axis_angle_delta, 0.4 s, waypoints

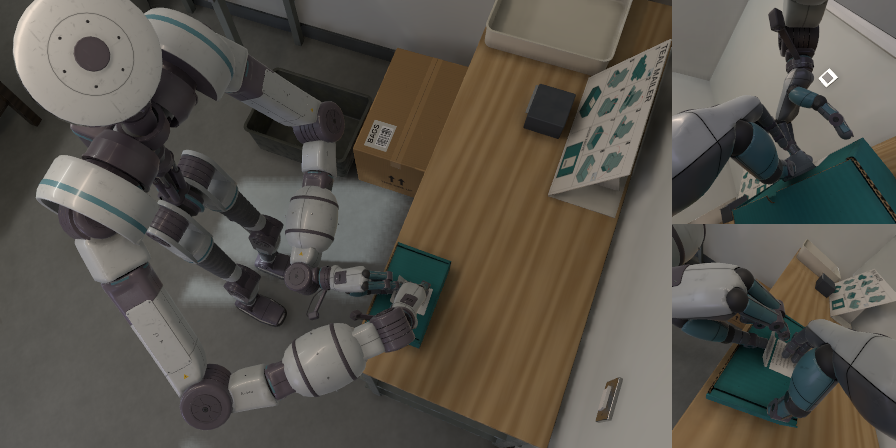R 644 -67 880, 4 -9 -99, 9 99 -9, 83, tips 21 6 153, 30 109 155, 5 111 155. L 589 -23 901, 86 31 -40, -38 -13 -92, 15, tips 22 -31 154, 24 -79 155, 9 -54 92. Base. Camera 783 -402 2535, -23 28 -93, 91 39 -11

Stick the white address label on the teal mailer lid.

right position: 0.0 0.0 -0.4; rotation: -0.99 -0.11 -0.06 1.1; gripper: 8.5; thumb: -0.1 0.0 0.0; index: -0.1 0.4 -0.1; middle: 0.0 0.0 0.0
left position: -2.5 -0.1 0.4; rotation: -0.91 0.28 -0.29 0.1; gripper: 0.3; thumb: 0.0 -1.2 -0.2; index: 0.0 0.0 0.0; middle: 0.0 0.1 -0.1
base: 0.0 0.0 0.0
